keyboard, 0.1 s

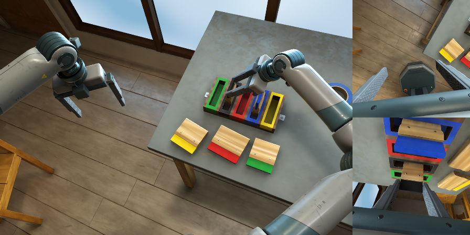R 83 915 583, -57 79 25, -41 0 -91, 59. L -338 727 425, 0 100 0, 98 0 21, 128. Camera 1837, -12 88 45, 99 14 0

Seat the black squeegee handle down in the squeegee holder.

R> f2 x19
